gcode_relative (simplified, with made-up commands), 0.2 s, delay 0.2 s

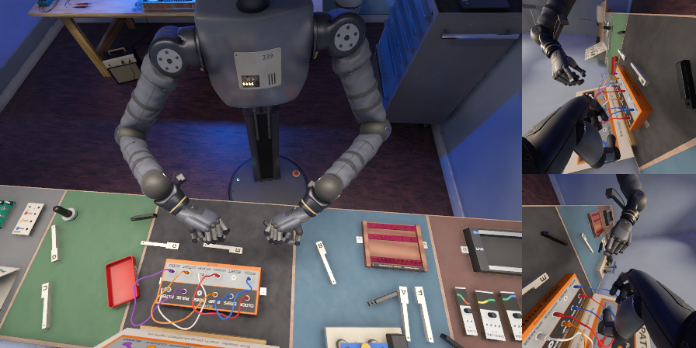R 523 -184 223, 66 1 -75, 10 99 9, 15, tips 17 26 106, 17 68 108, 7 44 74, -10 40 66, -21 39 59. L 537 16 168, 72 -18 -67, 13 98 -12, 15, tips 17 -26 107, 17 -68 108, 6 -43 74, -10 -40 66, -22 -40 58. Base. Camera 698 -14 944, -47 -1 -88, 8 99 -6

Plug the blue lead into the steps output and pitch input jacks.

T1 G91 G1 X-3.9 Y2.8 Z11.6 A0.6 B3.1 C-1.8 S15.2
T2 G91 G1 X-6.7 Y34.0 Z26.2 A0.7 B4.7 C4.6 S16.0
